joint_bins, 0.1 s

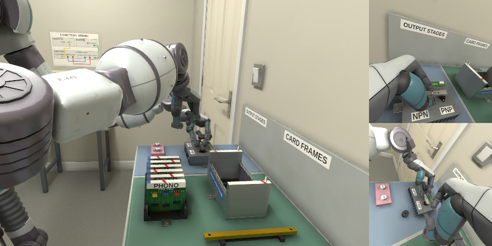R joints 65 37 -66 107 56 -66 19, 647 -1 163, -1 0 -100, 70 71 -1, 15, tips 24 34 134, 26 83 135, 8 54 93. L joints 26 13 -4 90 52 -64 18, 734 117 61, 0 -74 -67, -100 0 0, 2, tips 21 -40 153, 25 -70 155, 8 -55 92. Torso joints 568. Base. Camera 531 -760 407, 14 95 -28, 99 -14 4

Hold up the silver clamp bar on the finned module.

128 128 128 128 128 128 128 31 128 128 128 128 128 128 128 128 128 128 128 128 128 128 128 128 0 128 127 128 128 129 128 128 128 128 128 128 128 128
